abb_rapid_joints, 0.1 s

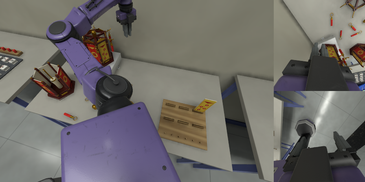R joints 133 100 76 125 -8 -160 100, 330 -420 354, 0 0 -100, 0 -100 0, 94. L joints 73 117 117 89 -37 -128 -55, 253 685 334, 0 0 -100, -96 -27 0, 12. Torso joints 810. Base. Head 69 57. Camera 75 65 712, 19 50 -84, 93 -36 0
T_ROB_R: MoveAbsJ [132.8,100.4,76.3,125.4,-7.8,-160.3,99.5], vmax, fine, tool0;
T_ROB_R: g_MoveTo 94.0;
T_ROB_L: MoveAbsJ [73.3,116.8,116.9,88.7,-37.4,-127.6,-54.7], vmax, fine, tool0;
T_ROB_L: g_MoveTo 12.5;
Set_torso [809.8];
Set_base [0.0,0.0,0.0];
Set_head [69.2,57.3];

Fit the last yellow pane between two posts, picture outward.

T_ROB_R: MoveAbsJ [132.9,100.4,76.1,125.3,-7.9,-160.2,99.4], vmax, fine, tool0;
T_ROB_L: MoveAbsJ [72.6,117.1,116.8,92.2,-37.5,-125.8,-51.0], vmax, fine, tool0;
T_ROB_L: g_MoveTo 25.5;
